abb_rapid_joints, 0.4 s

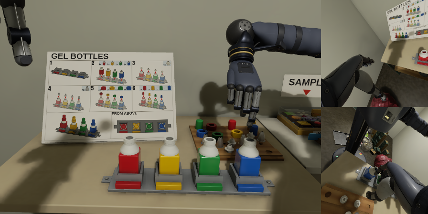R joints 82 62 -78 102 124 -93 -84, 418 -255 141, 0 -1 -100, -58 81 0, 37, tips 15 11 125, 15 83 126, 6 44 74, -10 40 66, -21 39 60. L joints 101 53 -67 111 76 -96 53, 523 226 323, 0 0 -100, -100 0 0, 96, tips 15 12 123, 21 -106 124, 4 -106 125, -13 -107 122, -28 -104 102. Torso joints 586. Base. Camera 201 323 351, 62 -72 -31, -75 -66 2
T_ROB_R: MoveAbsJ [82.3,62.3,-78.3,101.8,124.3,-92.7,-83.9], vmax, fine, tool0;
T_ROB_R: g_MoveTo 37.4;
T_ROB_R: Set_thumb [15.2,11.0,125.0];
T_ROB_R: Set_index [15.2,83.2,125.6];
T_ROB_R: Set_middle [5.8,43.6,74.4];
T_ROB_R: Set_ring [-9.7,40.3,66.1];
T_ROB_R: Set_little [-21.3,38.7,59.5];
T_ROB_L: MoveAbsJ [100.8,53.2,-67.2,110.5,76.0,-96.5,53.5], vmax, fine, tool0;
T_ROB_L: g_MoveTo 96.0;
T_ROB_L: Set_thumb [15.1,12.0,123.1];
T_ROB_L: Set_index [21.1,-105.7,124.2];
T_ROB_L: Set_middle [4.0,-106.2,125.3];
T_ROB_L: Set_ring [-12.5,-106.9,121.5];
T_ROB_L: Set_little [-28.1,-104.4,102.2];
Set_torso [586.3];
Set_base [0.0,0.0,0.0];

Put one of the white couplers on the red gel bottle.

T_ROB_R: MoveAbsJ [82.6,60.1,-80.3,83.1,122.6,-99.5,-97.7], vmax, fine, tool0;
T_ROB_R: g_MoveTo 17.8;
T_ROB_R: Set_thumb [15.2,24.4,125.0];
T_ROB_R: Set_index [15.2,70.0,125.6];
T_ROB_R: Set_middle [5.8,43.4,74.8];
T_ROB_R: Set_ring [-9.8,40.4,66.2];
T_ROB_R: Set_little [-20.9,39.0,59.6];
T_ROB_L: MoveAbsJ [100.8,53.1,-67.2,110.4,76.0,-96.5,53.4], vmax, fine, tool0;
